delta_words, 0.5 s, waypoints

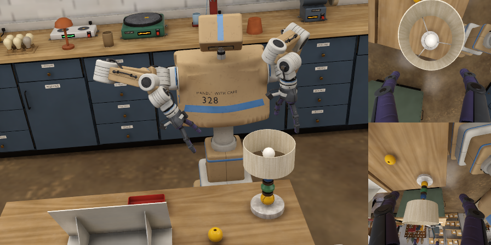R -23 1019 1593, 56 82 -10, 17 0 99, 126, tips 0 -73 146, 0 72 147. L 326 911 1522, 0 100 0, -35 0 94, 126, tips 0 73 146, 0 -72 147. Base. Camera 1328, -4 51 86, 100 7 0

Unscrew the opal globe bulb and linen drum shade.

R right 61 down 56 near 14 cw 5 close 35t500516500i500478500 L left 15 down 3 near 2 cw 39 close 35t500484500i500523500 B500500500
